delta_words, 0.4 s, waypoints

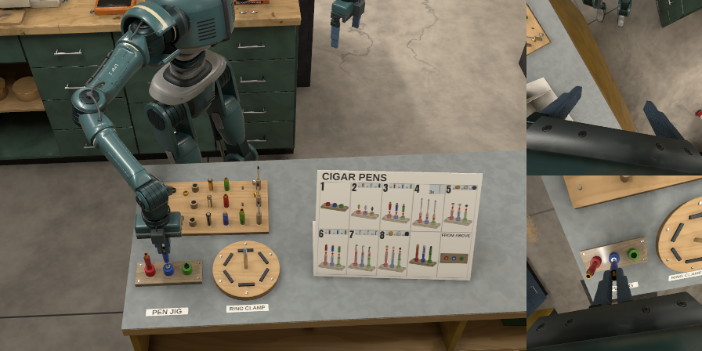R -276 1317 956, 0 100 0, 100 0 5, 9. L 225 1066 1539, 0 100 0, 58 0 81, 110. Base. Camera 1441, -1 74 68, 100 1 0

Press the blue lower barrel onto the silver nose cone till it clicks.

R down 16 close 9 L right 0 B500500500
